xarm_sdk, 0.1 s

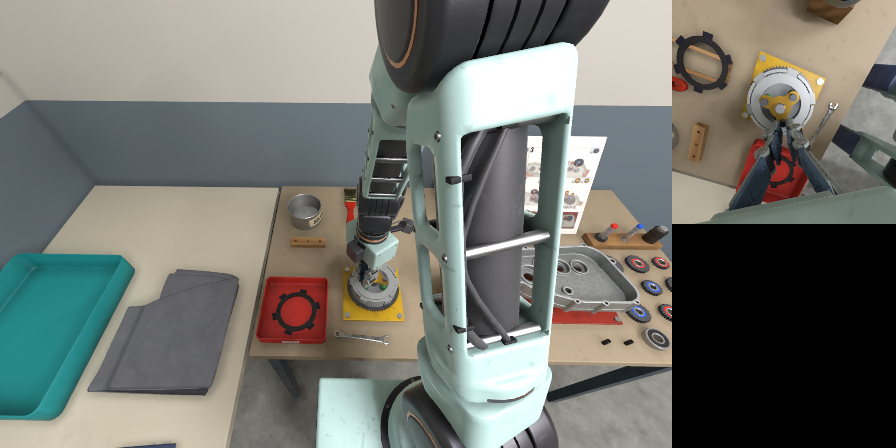R 348 73 120, 0 0 -100, -81 -59 0, 9. Base. Camera -4 136 752, 63 1 -77, 2 -100 0
arm.set_servo_cartesian([348.3, 72.8, 120.2, 179.9, 0.1, -53.7])
arm.set_gripper_position(56)
base.move(0.0, 0.0, 0.0)

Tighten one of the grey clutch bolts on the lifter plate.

arm.set_servo_cartesian([351.3, 74.3, 120.2, 179.9, 0.1, -81.8])
arm.set_gripper_position(44)
base.move(0.0, -0.1, 0.0)
